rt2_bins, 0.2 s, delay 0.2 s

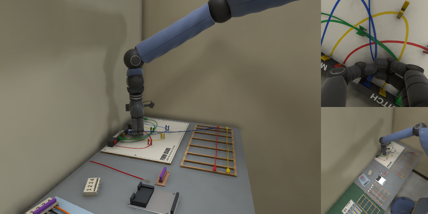R 735 -672 25, -1 -16 -99, -26 95 -15, 0, tips 0 -6 160, 15 8 160, -15 9 160. Base. Camera 538 329 446, 8 -96 -27, -99 -10 4

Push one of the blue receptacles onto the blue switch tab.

0 131 128 128 128 128 128 255 128 128 128 128 128 128 128 128 128 128 128 128
